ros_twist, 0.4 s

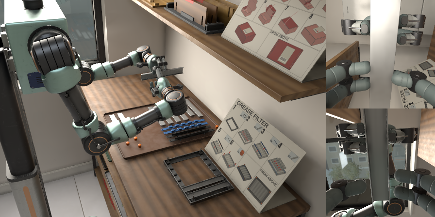R 470 -9 392, 0 100 -1, 0 -1 -100, 33, tips 0 -26 129, 12 25 131, -12 24 130. L 524 -1 394, 0 -100 0, 0 0 -100, 23, tips 0 21 129, 12 -19 130, -12 -19 130. Base. Camera 25 -1093 974, 35 77 -53, 92 -40 2

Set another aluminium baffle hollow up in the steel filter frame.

right_twist: {linear: {x: -0.001, y: 0.003, z: 0.001}, angular: {x: 0.00, y: 0.00, z: 0.00}}
right_gripper: {position: 0.033}
right_thumb: {thumb_x: 0.000, thumb_y: 0.000, thumb_z: 0.000}
right_index: {index_x: 0.000, index_y: 0.000, index_z: 0.000}
right_middle: {middle_x: 0.000, middle_y: 0.000, middle_z: 0.000}
left_twist: {linear: {x: 0.000, y: 0.000, z: 0.000}, angular: {x: 0.00, y: -0.01, z: 0.00}}
left_gripper: {position: 0.008}
left_thumb: {thumb_x: 0.000, thumb_y: 0.000, thumb_z: 0.000}
left_index: {index_x: 0.000, index_y: 0.000, index_z: 0.000}
left_middle: {middle_x: 0.000, middle_y: 0.000, middle_z: 0.000}
cmd_vel: {linear: {x: 0.000, y: 0.000}, angular: {z: 0.000}}
